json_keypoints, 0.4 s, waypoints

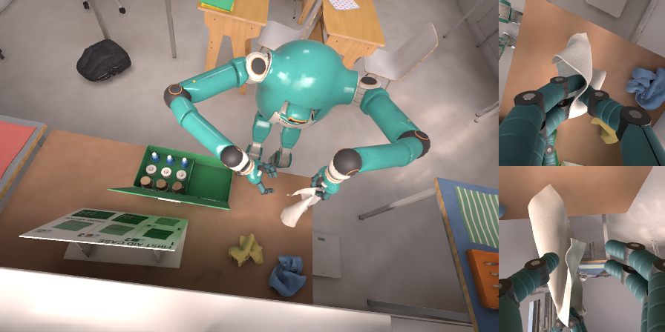R 482 -87 217, -1 76 -65, -100 0 1, 47, tips 0 -33 145, 12 32 147, -12 32 147. L 521 63 300, -1 11 -99, 94 34 3, 0, tips 0 4 146, 12 -5 148, -12 -3 147. Base. Camera 840 -290 1028, -45 12 -89, -11 98 18
{"right": {"points": [483.1, -178.0, 294.8, 516.0, -87.0, 216.3, 448.9, -87.0, 216.9], "thumb": [0.0, -32.6, 145.4], "index": [11.5, 31.6, 146.5], "middle": [-11.5, 31.5, 146.7]}, "left": {"points": [522.1, 49.7, 419.6, 530.9, 66.1, 300.6, 512.1, 59.4, 300.0], "thumb": [0.0, 3.9, 146.2], "index": [11.5, -5.0, 148.4], "middle": [-11.5, -2.9, 146.7]}, "base": [0.0, 0.0, 0.000]}

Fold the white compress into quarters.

{"right": {"points": [500.2, -154.1, 285.7, 519.5, -60.8, 207.9, 465.0, -65.1, 208.3], "thumb": [0.0, -27.0, 145.4], "index": [11.5, 26.1, 146.5], "middle": [-11.5, 26.0, 146.7]}, "left": {"points": [522.3, 49.8, 419.6, 531.0, 66.2, 300.6, 512.2, 59.5, 300.0], "thumb": [0.0, -15.1, 135.7], "index": [11.5, 13.4, 139.3], "middle": [-11.5, 11.0, 139.5]}, "base": [0.0, -0.1, 0.000]}
